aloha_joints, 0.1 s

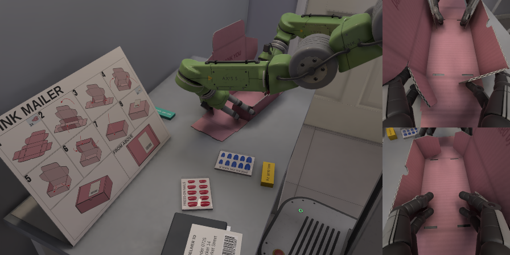R joints 11 -29 54 54 77 -103 21, 405 -81 30, 8 70 -71, 99 -12 0, 49, tips 19 -32 146, 18 33 147, -18 35 147, -18 -35 147. L joints 9 -12 49 40 77 -112 17, 438 94 28, -8 -67 -74, -99 11 1, 126, tips 16 97 134, 18 -61 146, -18 -49 148, -18 50 145. Torso joints 781. Base. Camera 33 893 612, 45 -66 -60, -83 -56 0
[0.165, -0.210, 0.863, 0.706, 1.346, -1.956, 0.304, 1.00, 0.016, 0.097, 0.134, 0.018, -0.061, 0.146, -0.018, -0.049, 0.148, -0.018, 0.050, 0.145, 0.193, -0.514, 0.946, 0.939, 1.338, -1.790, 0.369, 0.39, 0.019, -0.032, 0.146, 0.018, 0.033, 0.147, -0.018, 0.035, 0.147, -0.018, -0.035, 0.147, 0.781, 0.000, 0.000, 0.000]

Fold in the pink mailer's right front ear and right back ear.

[0.157, -0.230, 0.839, 0.723, 1.332, -1.903, 0.271, 0.98, 0.021, 0.083, 0.144, 0.018, -0.053, 0.148, -0.017, -0.045, 0.149, -0.018, 0.046, 0.147, 0.287, -0.505, 0.962, 0.918, 1.379, -1.894, 0.345, 0.28, 0.019, -0.027, 0.146, 0.018, 0.027, 0.147, -0.018, 0.023, 0.147, -0.018, -0.023, 0.146, 0.779, 0.000, 0.000, -0.001]
